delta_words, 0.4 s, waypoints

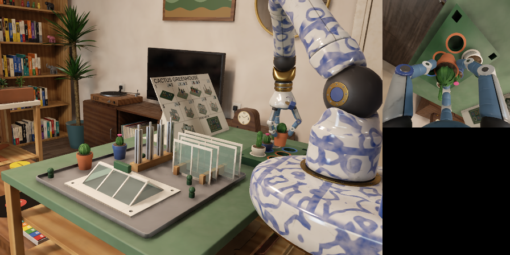R 338 287 1120, 9 100 4, -89 6 44, 44, tips 0 -30 146, 26 15 146, -25 15 146. Base. Camera 410, 1 25 97, 100 -6 0

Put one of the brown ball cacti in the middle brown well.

R right 23 down 28 away 24 tipaway 1 close 15t500518493i477487489m523486488 B500500500
